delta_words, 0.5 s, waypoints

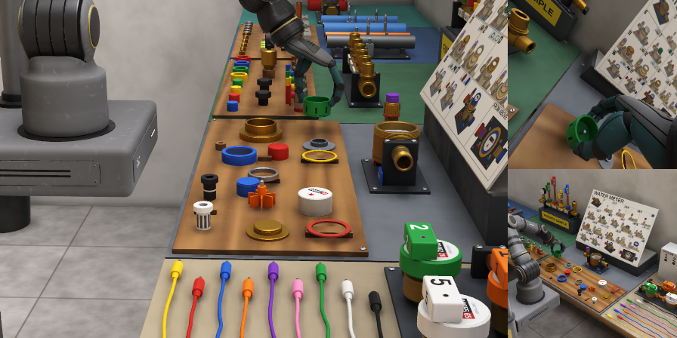R 115 374 1484, 0 100 0, 94 0 -34, 43, tips 13 12 105, 20 68 105, 5 68 105. Base. Camera 1264, 0 32 95, 100 0 0

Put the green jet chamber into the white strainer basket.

R right 40 up 80 near 80 ccw 11 close 15t501517497i499490499m500491498 B500500500
